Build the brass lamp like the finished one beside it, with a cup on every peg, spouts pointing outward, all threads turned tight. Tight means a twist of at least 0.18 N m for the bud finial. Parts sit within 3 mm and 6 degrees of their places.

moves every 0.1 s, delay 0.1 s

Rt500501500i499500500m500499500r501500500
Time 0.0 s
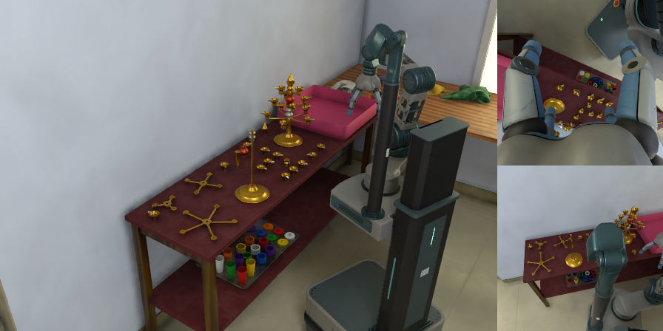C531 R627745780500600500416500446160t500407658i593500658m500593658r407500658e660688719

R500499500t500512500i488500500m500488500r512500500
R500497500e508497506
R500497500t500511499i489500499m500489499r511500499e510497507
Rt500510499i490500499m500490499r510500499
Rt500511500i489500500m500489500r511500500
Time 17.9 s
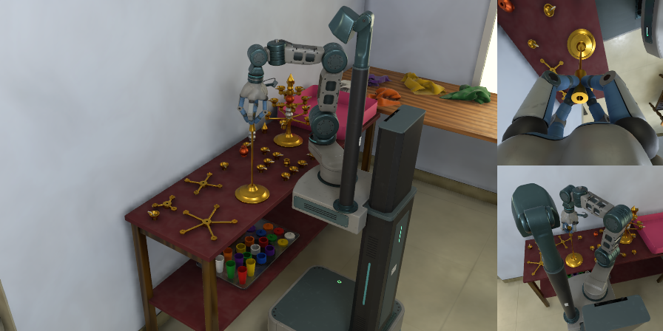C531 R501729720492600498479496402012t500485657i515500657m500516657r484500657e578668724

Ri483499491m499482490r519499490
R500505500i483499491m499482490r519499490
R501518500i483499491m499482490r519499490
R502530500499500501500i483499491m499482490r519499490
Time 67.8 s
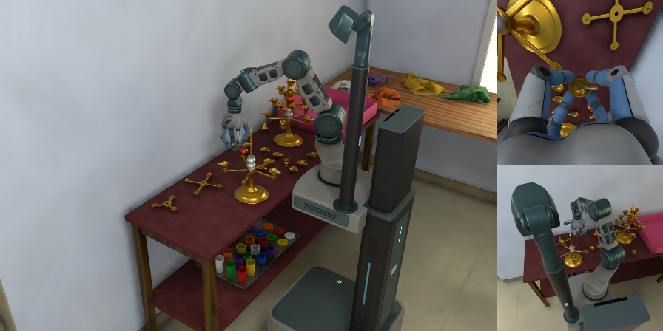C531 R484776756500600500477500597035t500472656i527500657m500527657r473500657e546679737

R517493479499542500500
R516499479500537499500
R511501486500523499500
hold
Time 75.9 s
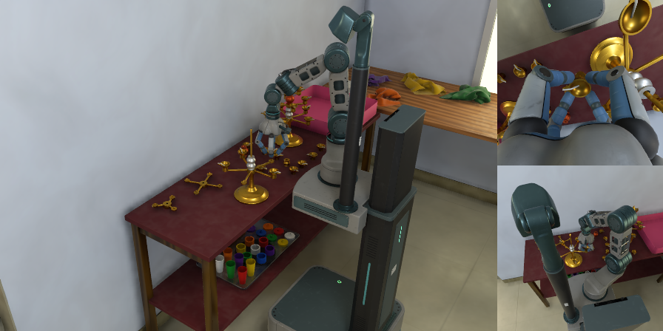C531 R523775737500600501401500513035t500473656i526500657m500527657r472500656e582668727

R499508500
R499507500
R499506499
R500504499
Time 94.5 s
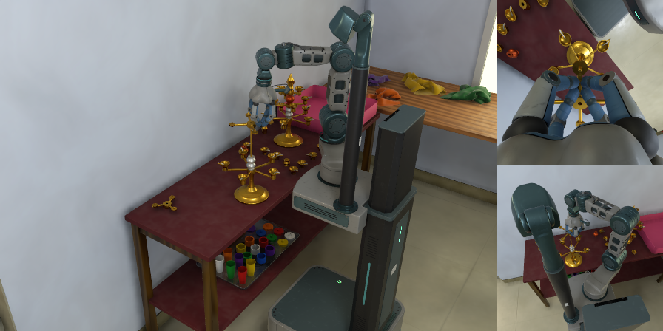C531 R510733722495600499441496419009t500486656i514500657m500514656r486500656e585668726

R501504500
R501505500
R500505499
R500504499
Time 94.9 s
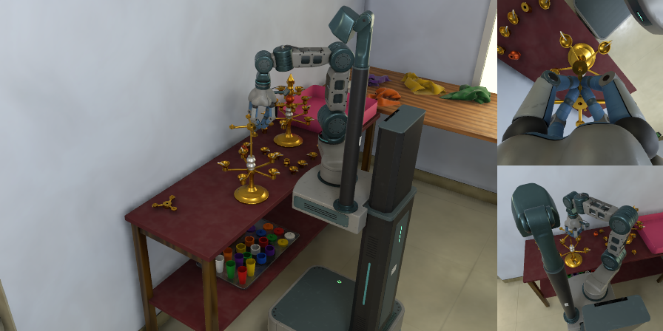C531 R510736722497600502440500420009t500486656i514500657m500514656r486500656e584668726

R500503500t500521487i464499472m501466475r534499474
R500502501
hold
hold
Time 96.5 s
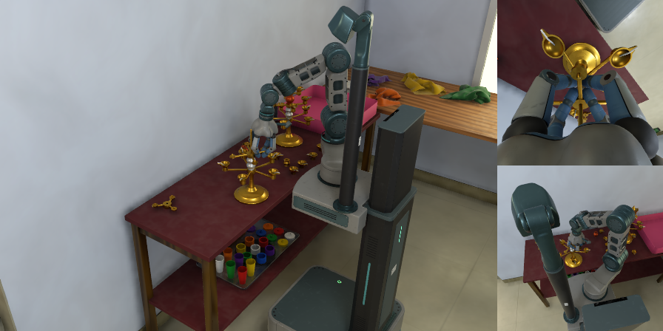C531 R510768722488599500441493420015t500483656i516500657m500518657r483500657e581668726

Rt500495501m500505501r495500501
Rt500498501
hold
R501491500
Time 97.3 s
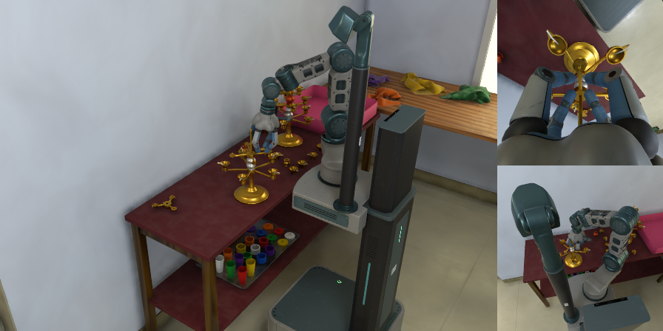C531 R511762722488599500441493419030t500475657i524500657m500525657r476500657e586668726

R515506535r488500500
R513527544
R509537547
R503540549500502499500
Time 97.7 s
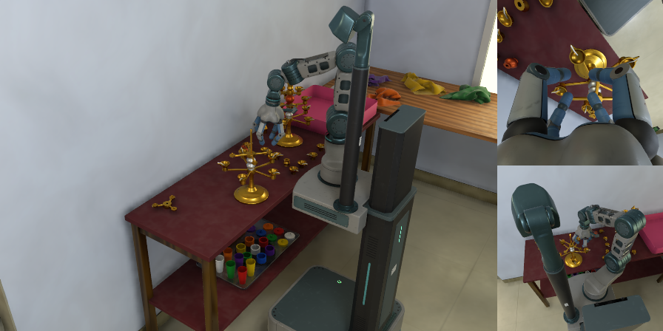C531 R518760736488599500441493419051t500464657i535500658m500535657r465500658e591668725

R498540550500504499500
R492538551500510499500e465512524
R488536551500517498500
R484533551499523498500
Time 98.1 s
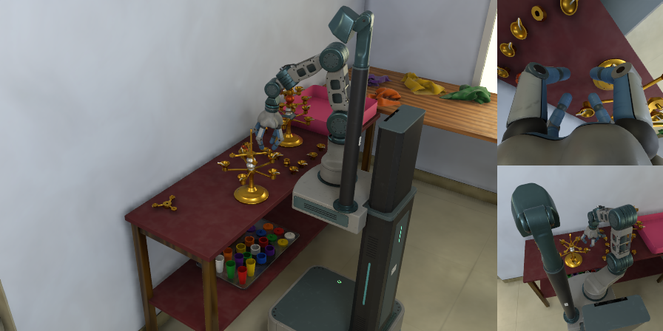C531 R517777757490599499436493424054t500463657i537500658m500536657r463500658e578670733

R479530551499526497500
R476528550499528497500
R473525550500528497500
R469523550500527497500
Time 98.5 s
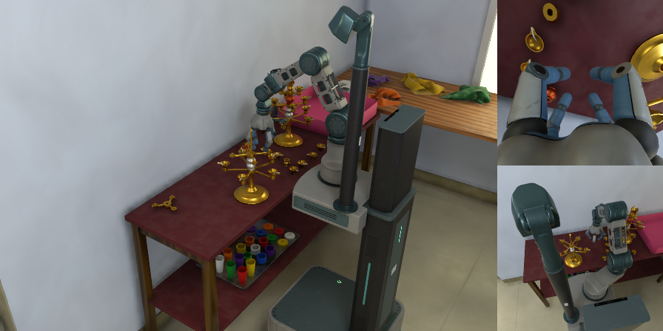C531 R510790778495600499413495452054t500463657i537500658m500536657r463500658e561680747

R466521549500526497500
R467517546501522498500
R470513541501516498500
R478509527501510499500
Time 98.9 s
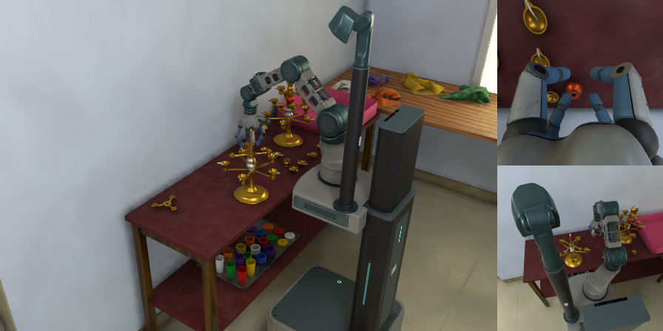C531 R498798799499600499401499486054t500463657i537500658m500536657r463500658e544693760

R489504512
R497500502
hold
hold
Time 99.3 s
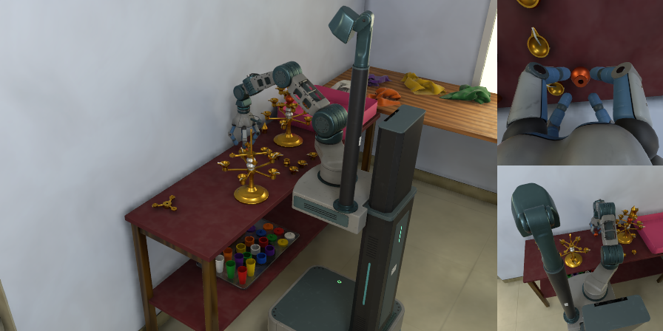C531 R493800806500600500400500495054t500463657i537500658m500536657r463500658e539699764

hold
hold
R499508500e500507502
R498517500
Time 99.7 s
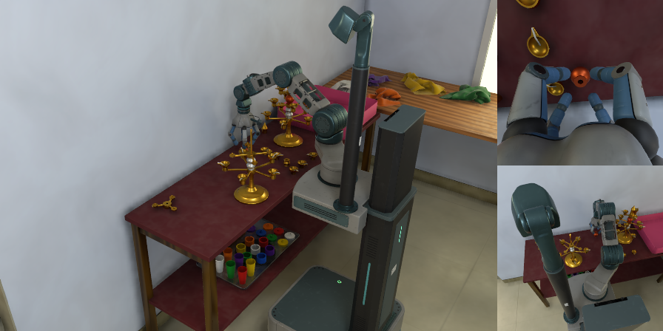C531 R493800806500600500400500495054t500463657i537500658m500536657r463500658e539699764

R499520500
R499518500
R500514500
R500511500t500505500i495500500m500495500r505500500
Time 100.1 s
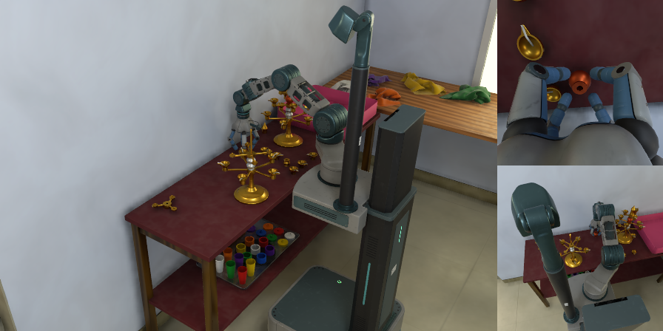C531 R492808806500600500400500495054t500463657i537500658m500536657r463500658e537704766

R500507500
R500505500i495500500r505500500
R500503500t500505500i495500500m500495500r505500500
Rt500500501i495500500m500495500r505500500
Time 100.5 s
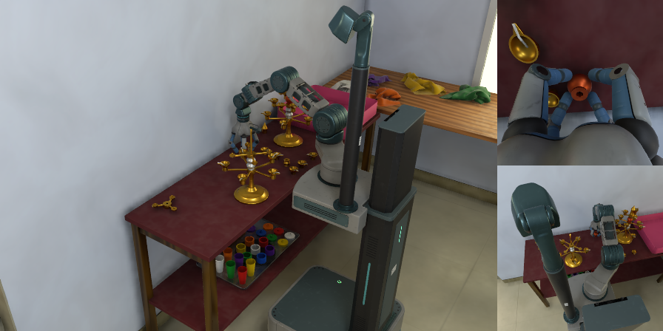C531 R492812806500600500400500495045t500468657i533500657m500532657r468500658e536706766

Rt500499500i495500500m500495500r505500500
Rt500501500i499500500m500499500r501500500
R500501500t500512495i485500493m500486494r515500493
Rt500522490i470500484m500472485r530500484
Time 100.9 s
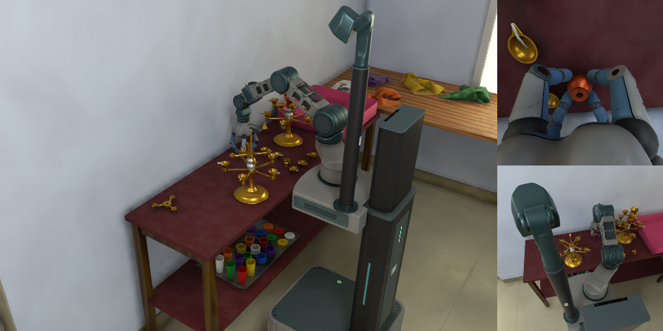C531 R492812806500600500400500495042t500468658i530500658m500529658r470500658e536706766

Rt500528486i461500476m500462477r540500476
Rt500526487r538500477
R500491498
R501477496
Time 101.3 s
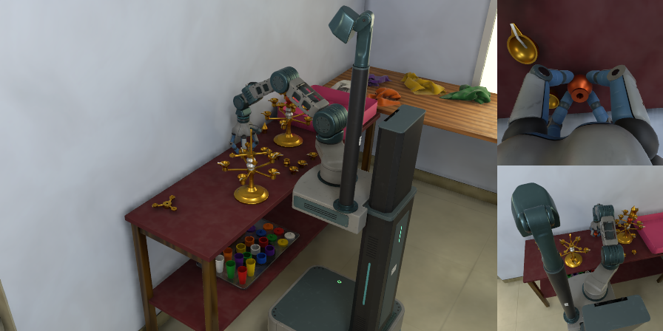C531 R492812806500600500400500495036t500471656i528500657m500527656r473500657e536706766

R502462488
R504450476500500501500
R505446465500500501500
R506446461
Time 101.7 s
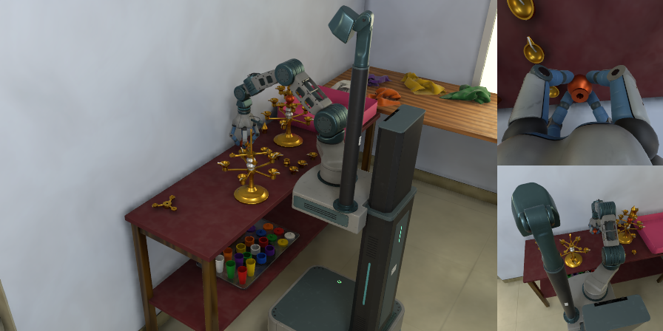C531 R493796799499600500400499495036t500472656i528500657m500527657r473500657e540696761

R506447459500500500500
R505448458500500501500e527472471
R505448457
R505449458
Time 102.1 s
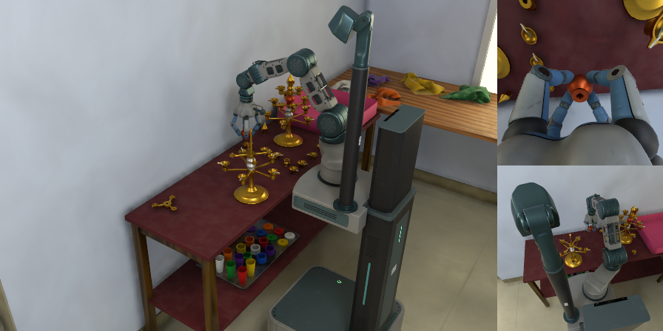C531 R495777784498600501400498495036t500472656i528500657m500527657r473500657e551681748

R503450457499500501500
R503451455
R504451454
R503452453499500500500
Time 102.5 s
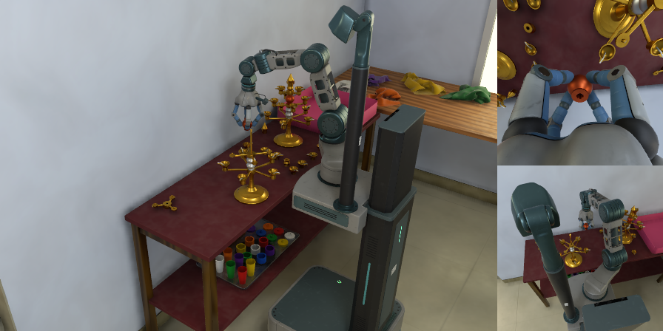C531 R497753763496600501400496495036t500472656i528500657m500527657r473500657e562672736

R503454452
R504456450500500501500
R505461447
R506467443500500502500t500524488i463501477m500464477r537501477
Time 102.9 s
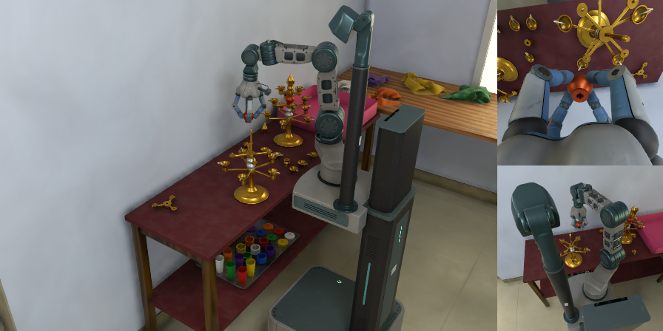C531 R498734743495600502400495495036t500472656i528500657m500527657r473500657e571668728

R506481446i463501477r537501477
R507497453499499500500i463501477r537501477
R506506468499499498500i463502477r537501477
R503504485i463502477r537502477
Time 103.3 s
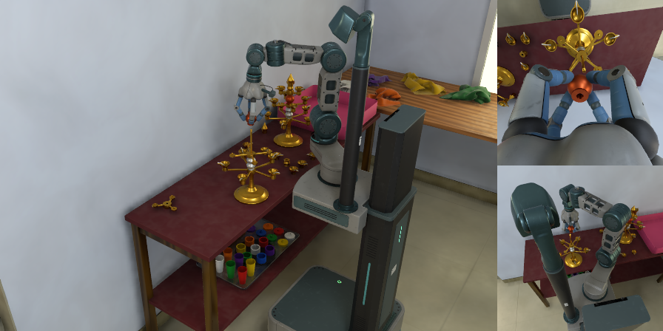C531 R500729722494600502400494495036t500472656i528500657m500527656r473500657e576667725

Ri463502477r537502477
Ri463502477r537502477
Ri463502477r537502477
Ri463502477r537502477
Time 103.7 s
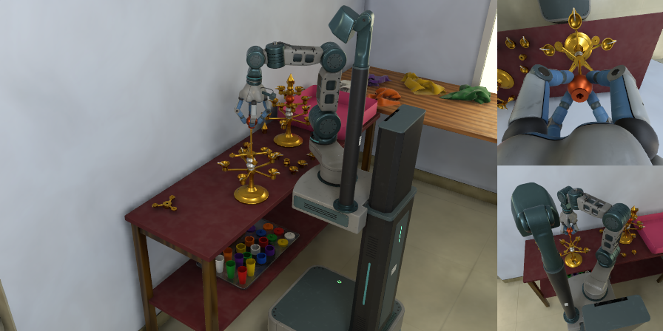C531 R501730720495600501400495495036t500472656i528500657m500527656r473500657e576667725

R500499500i463502477r537502477
Ri463502477r537502477
Ri463502477r537502477
Ri463502477r537502477
Ri463502477r537502477
R499499500499500499500i463502477r537502477
R498501500499500496500i463502477r537502477
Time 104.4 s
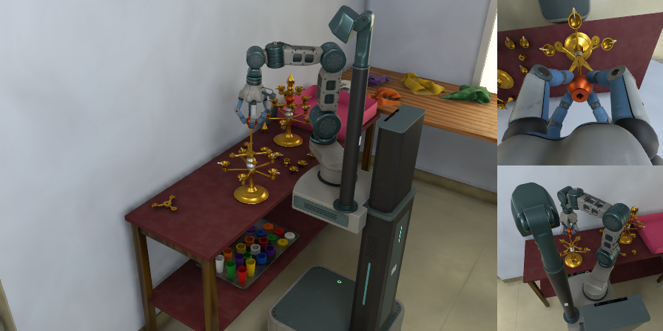C531 R501730720495600501400495494036t500472656i528500657m500527656r473500657e576667725

R498503501499501495500i463502477r537502477
R499504501i463502477r537502477
R500504500i463503477r537503477
R501504500i463503477r537503477
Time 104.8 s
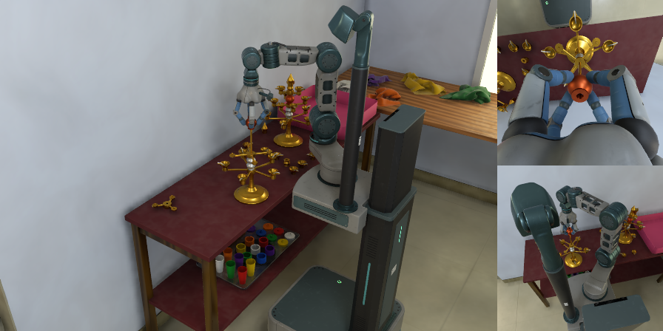C531 R500732720500600500400500495036t500472656i528500657m500527656r473500657e572667725

R500505500i463503477r537503477
R500504500i463503477r537503477
Ri463503477r537503477
Ri463503477r537503477
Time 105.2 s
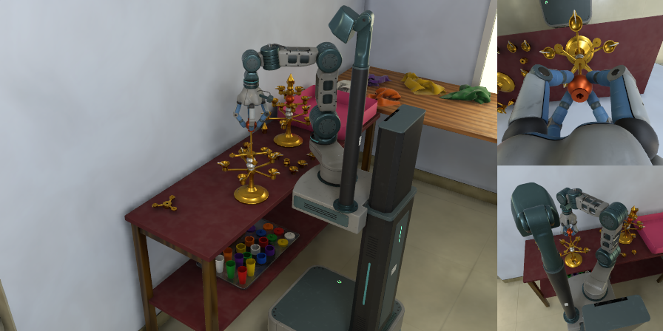C531 R500734720499600500400499495036t500472656i528500657m500527656r473500657e572667725

Ri463503477r537503477
Ri463503477r537503477
R500503500i463503477m500463477r537503477
R500515500i463503477r537503477
R501525500i463503478r537503477
R501528500i463503478r537503477
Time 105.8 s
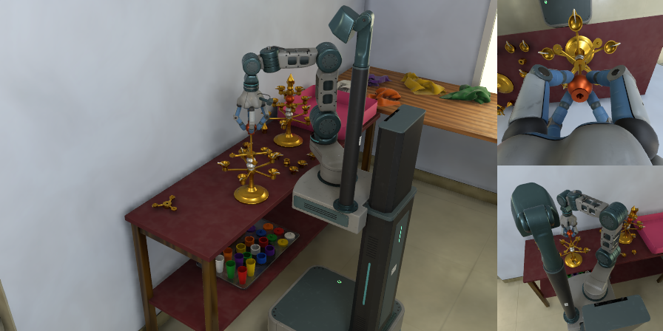C531 R500739720500600500400500495036t500472656i528500657m500527656r473500657e572667725

R500528500i463503478r537503477
R500529500i463503478r537503477
R500527500i463503478r537503477
R501523500i463503477r537503477
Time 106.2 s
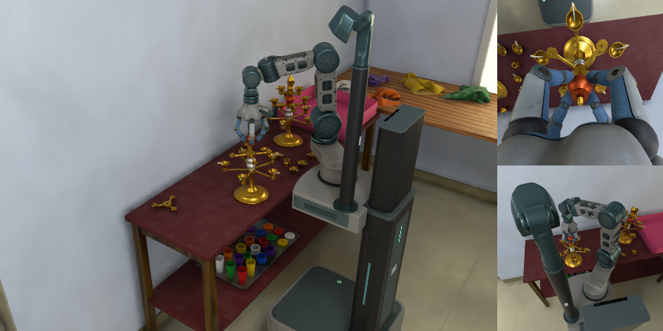C531 R500750720500600500400500495036t500472656i528500657m500527656r473500657e570668725

R501520500t500515494i476502488m500476488r524502488
R500514500t500503499i496500498m500496498r504500498
R500507500t500498500i502500500m500502500r498500500
R500502500t500496500i504500500m500504500r496500500
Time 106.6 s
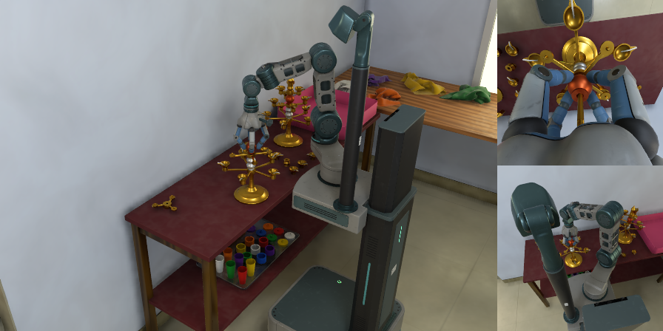C531 R500760720499600500400499495038t500471657i529500657m500528657r472500657e568668725

R501501500t500494500i506500500m500507500r493500500
R500501500t500493500i507500500m500508500r492500500
Rt500496500i505500500m500506500r495500500
Rt500499500
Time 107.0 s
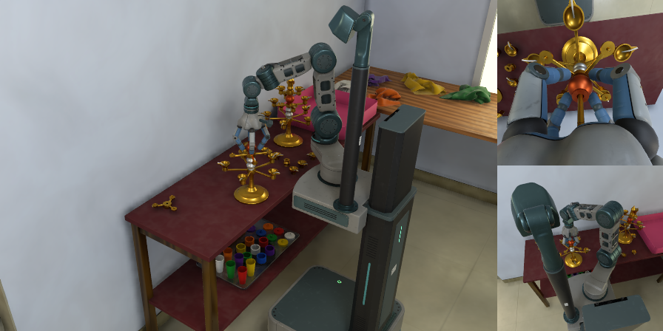C531 R500760720499600500400499495052t500464657i535500657m500535657r465500657e567668725

Rt500500501
R500494500m500500501
R500479500
R501462501500497499500
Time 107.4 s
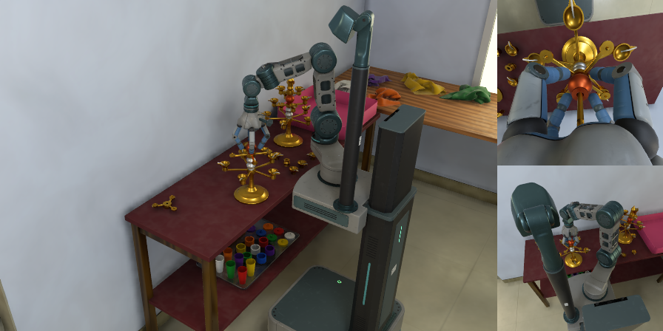C531 R500758720499600500400499495055t500463657i537500657m500537657r464500657e568668725

R501448503500491499500
R505443509501485500500
R515449517501481502500
R527463524500479502500
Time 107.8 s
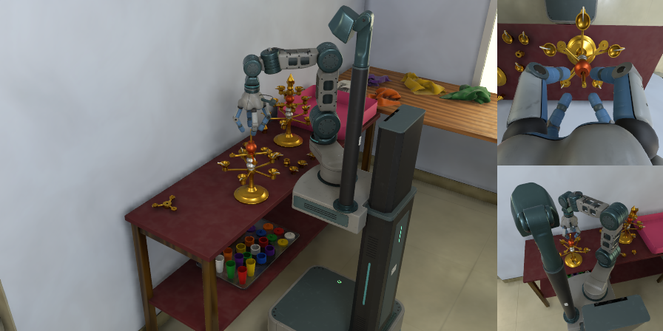C531 R502737723499600500402499480054t500463658i537500657m500537658r464500657e573667725

R539483530501477501500
R545503533501474500500t500501499i499500500m500497499r501500500
R546519532501472498500t500509498i488500497m500486496r512500497
R544529530501471497500t500502500i498500500m500498499r501500500
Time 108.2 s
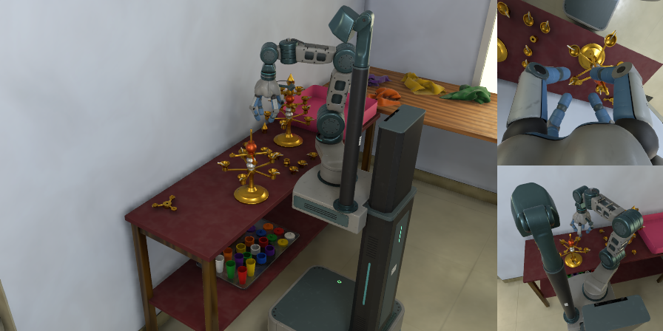C531 R516731733497600500413497451054t500463657i537500657m500536658r464500657e589668725

R540537527501471497500t500509497i487500495m500486495r513500495
R537543525501471499500t500499501i502500502m500504502r498500502
R533547524500472500500t500504499i494500499m500494499r506500499
R529550523500473500500t500496502i505500503m500507503r494500503
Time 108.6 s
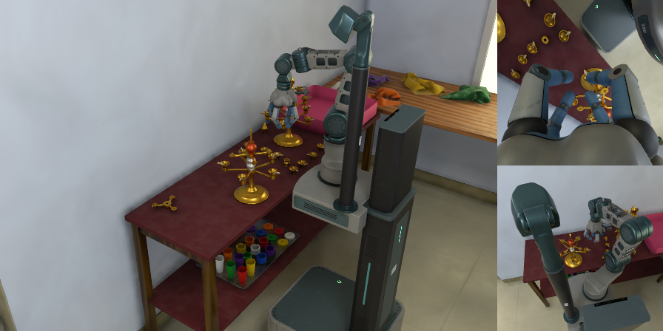C531 R533746745500600500441500420036t500471655i527500655m500526655r473500655e601669722

R525554521501474500500
R521557520501477500500
R517558519501482500500r498500501e478500520
R512560519501487500500e473506527
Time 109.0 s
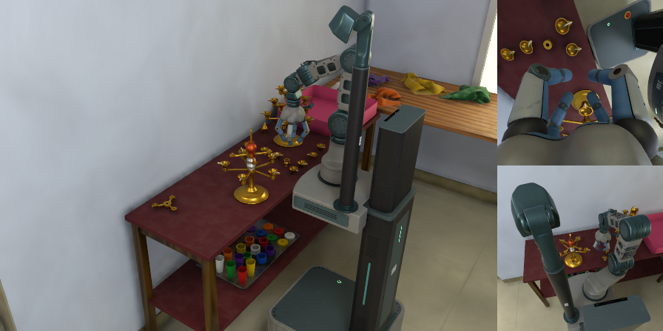C531 R546772755500600499477499403046t500467657i532500657m500532657r468500657e598668723

R510562517i501500500
R504560516
R501555513
R500542510
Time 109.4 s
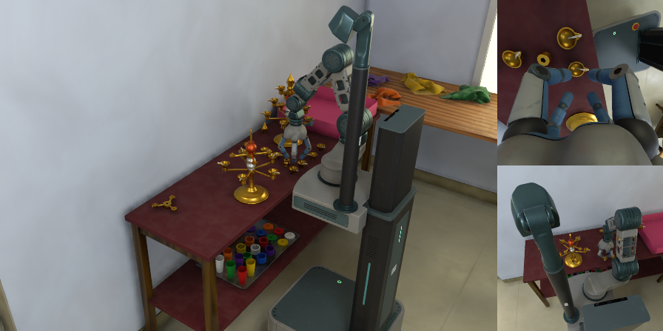C531 R549798762501600499486499401046t500467657i533500657m500533658r467500658e584672736

R499521505
R498506502
R499500500
hold
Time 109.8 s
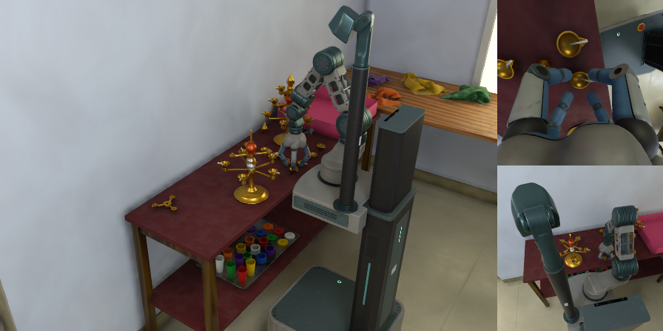C531 R549806764500600500485500401046t500467657i533500657m500533658r467500658e576677743

hold
R500508500
R500515500501499500500
R499516500
R500512500t500505500i495500500m500495500r506500500
